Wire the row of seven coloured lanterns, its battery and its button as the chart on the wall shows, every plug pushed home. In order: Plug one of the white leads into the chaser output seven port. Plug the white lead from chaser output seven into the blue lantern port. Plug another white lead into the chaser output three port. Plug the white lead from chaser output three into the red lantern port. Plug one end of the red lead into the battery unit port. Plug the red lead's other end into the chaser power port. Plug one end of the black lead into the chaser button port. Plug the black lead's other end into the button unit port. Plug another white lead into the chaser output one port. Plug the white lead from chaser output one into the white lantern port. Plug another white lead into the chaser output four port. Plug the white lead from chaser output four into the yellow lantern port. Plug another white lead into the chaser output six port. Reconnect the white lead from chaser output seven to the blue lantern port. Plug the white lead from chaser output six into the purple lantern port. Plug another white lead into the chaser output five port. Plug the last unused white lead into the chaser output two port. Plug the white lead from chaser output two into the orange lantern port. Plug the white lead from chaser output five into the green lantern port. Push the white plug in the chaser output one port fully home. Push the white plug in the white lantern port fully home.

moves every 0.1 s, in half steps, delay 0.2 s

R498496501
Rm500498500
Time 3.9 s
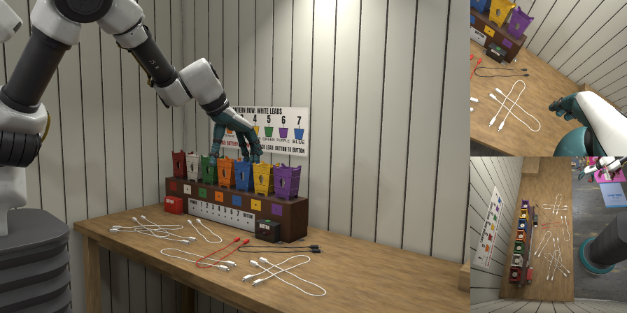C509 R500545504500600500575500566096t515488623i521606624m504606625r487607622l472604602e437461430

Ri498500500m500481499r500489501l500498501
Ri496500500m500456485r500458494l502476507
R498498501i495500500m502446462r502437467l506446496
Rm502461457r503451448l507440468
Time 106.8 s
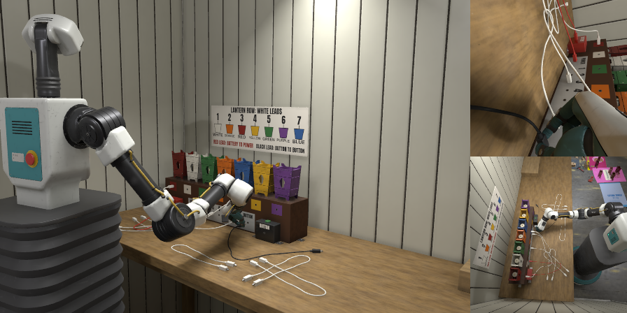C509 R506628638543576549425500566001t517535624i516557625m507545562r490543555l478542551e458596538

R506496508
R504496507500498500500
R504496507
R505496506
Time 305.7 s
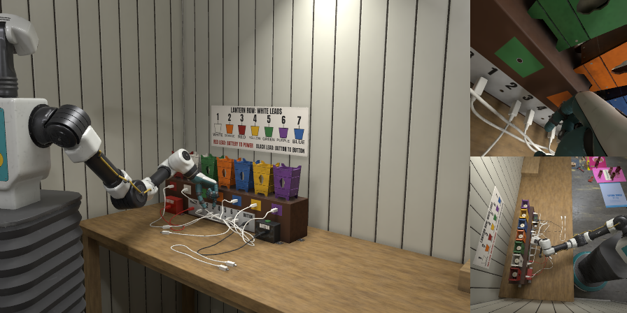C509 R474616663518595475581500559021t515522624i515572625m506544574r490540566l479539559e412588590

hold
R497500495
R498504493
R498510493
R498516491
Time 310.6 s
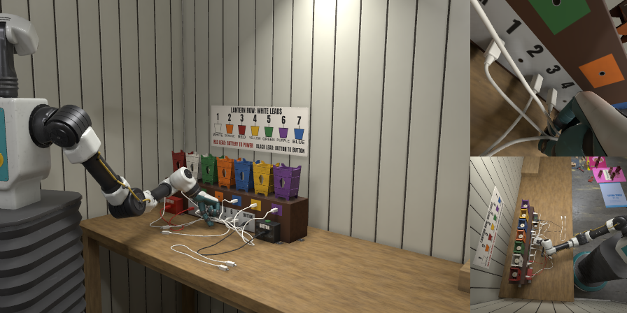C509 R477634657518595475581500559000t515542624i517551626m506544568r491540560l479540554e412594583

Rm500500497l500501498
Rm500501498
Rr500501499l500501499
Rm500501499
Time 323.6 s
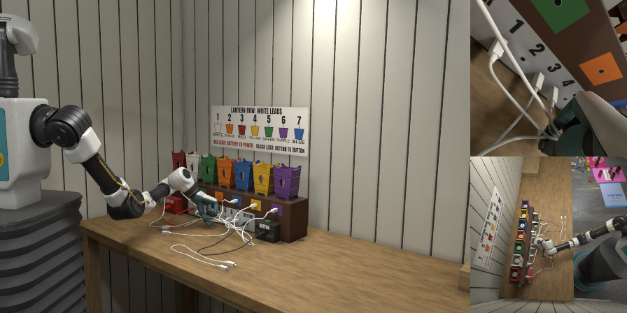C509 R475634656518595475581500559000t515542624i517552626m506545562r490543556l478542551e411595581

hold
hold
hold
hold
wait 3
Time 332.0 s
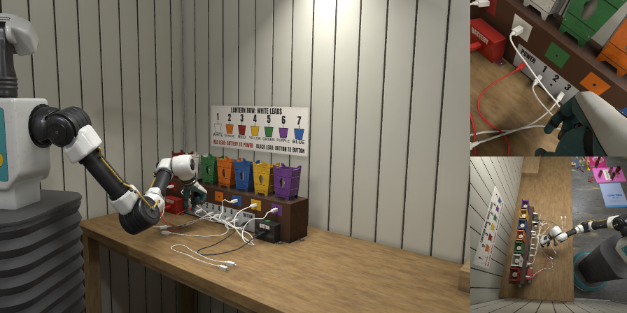C509 R453618649476597507545505589011t515529625i515566626m506543574r490540566l479539560e435593546

R458532457517474542500
R476544462514484537500
R492546471511492528500
R499540481509496519500
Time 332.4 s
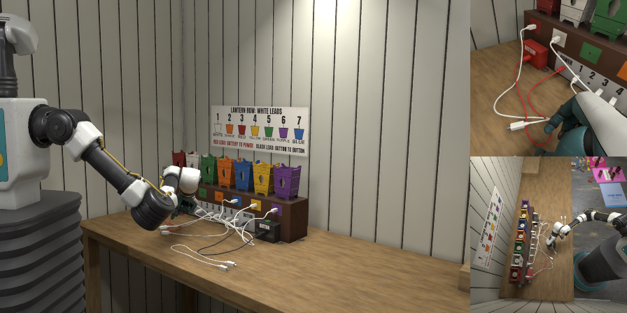C509 R441623639447584510523502597011t515529625i515566626m506543574r490540566l479539560e445582531

R501522490
hold
hold
hold
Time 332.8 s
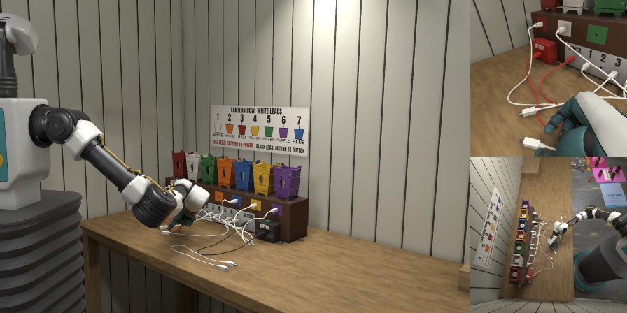C509 R441630636437577513520500598011t515529625i515566626m506543574r490540566l479539560e446581529

hold
hold
R498500501
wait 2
R498498501
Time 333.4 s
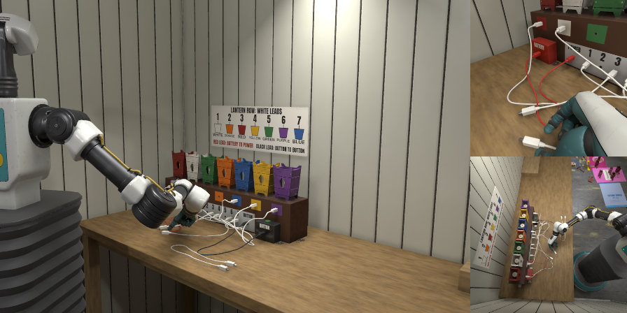C509 R441630636437577513520500598011t515529625i515566626m506543574r490540566l479539560e445582529

R490506505500496500500
R481514509499494502500
R480518511499494502500
R483520508500496500500
R486516504
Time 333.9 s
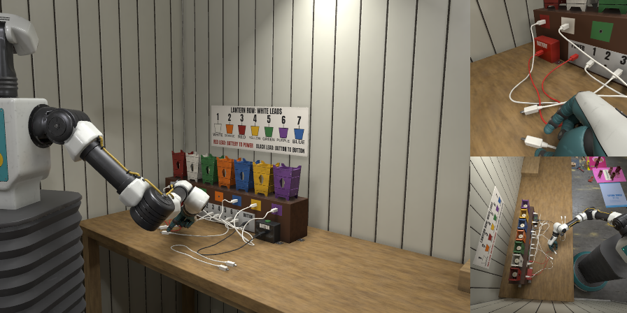C509 R438633637436576511517500598011t515529625i515566626m506543574r490540566l479539560e442586532

R491514502
hold
R496504499
R496504499498498499500
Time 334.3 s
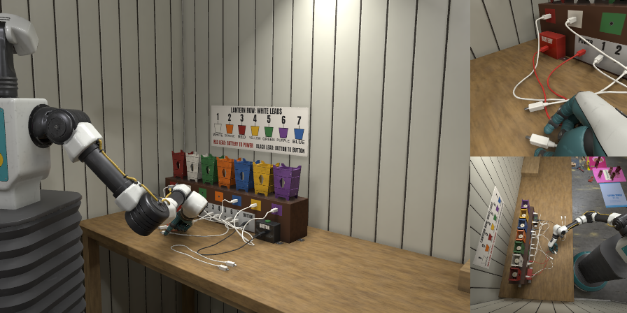C509 R437636638436576511516500599011t516528625i515565626m506543574r490540566l479539560e439588533

hold
Ri500499500
Rt499506500i501495500
hold
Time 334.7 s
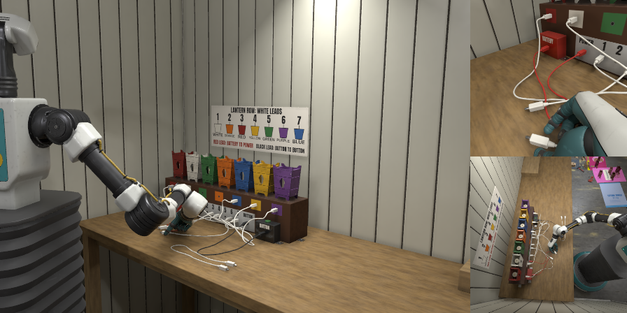C509 R437636638436576510515500599011t516528625i515565625m506543574r490540566l479539560e439589534

R496502499t499506500i500494500
Rt498506500i500494500
Rt498506500i500494500
Rt499507499i501493499
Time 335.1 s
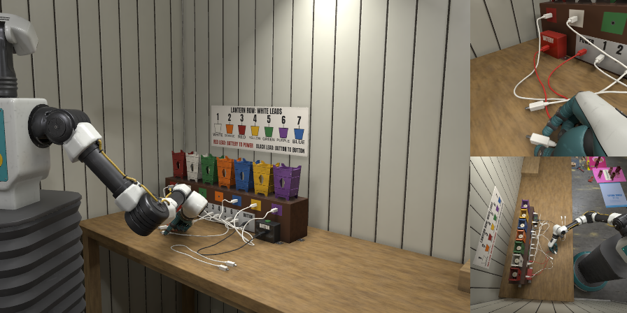C509 R436636638436576510515500599003t516534625i516560626m506543574r490540566l479539560e439589534

Rt499506498i501495498
Rt499511496i501490496m500500498r500500498l500500498
Rt499515494i502485494m500500497r500500497l501500497
Rt499516494m500500497
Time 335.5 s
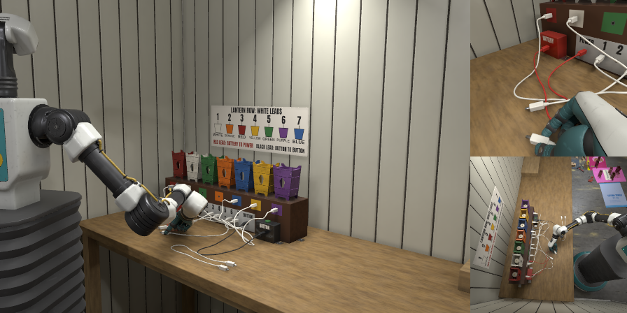C509 R436636638436576509515500599000t517535625i516558626m506543574r490540566l479539559e439589534

R498496499t501521492i504480492m500500497r500500497l501501497
R500482500t501524490i504476490m500500497r500500497
R504460509500506500500t501522491i502478490m500500497r500500497l500500498
R508438523497518497500t503514495i499485494m500500497r500500497l500500498
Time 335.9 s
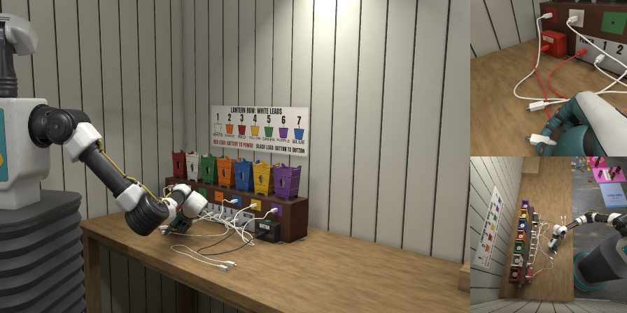C509 R436635638436576509515501599000t515537624i520557626m506544570r490540562l479540555e440588533

R514432537495532496500t505510497i497488495m500500497l500500498
R520436547495546496500t507511497i496487495m500500497r500501497l500501498
R523446548497554497500t507515495i500484494m500500497l500501498
R527460543499556498500t505519493i503483493m500500497
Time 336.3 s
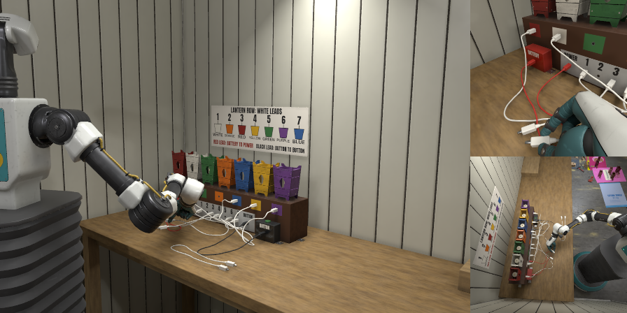C509 R440622646441578521537503593000t515536625i516558626m506544566r491540558l479540553e441587534

R529474536499556498500t503521492i504481492m500501498r499501499l500501499
R529482529499556498500t502523491i503479491
R528486525499558496500t502525490i501476489m500501499r499501499
R527490522501558496500i499475488r500501499
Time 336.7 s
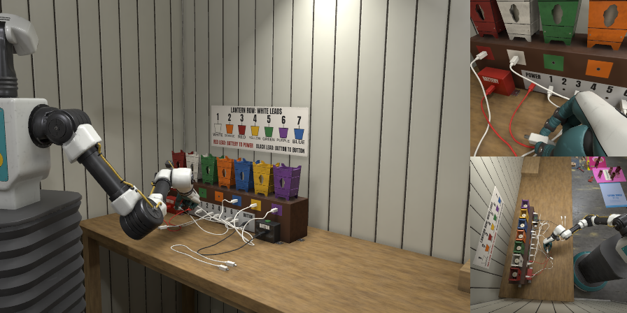C509 R448616655456579542572504569000t517536624i522557626m506544563r490542557l478541551e431596540

R525494520501556498500t506524490
R527496516499558498500i502476489r500501499
R527496514499558496500
R524498511499556496500
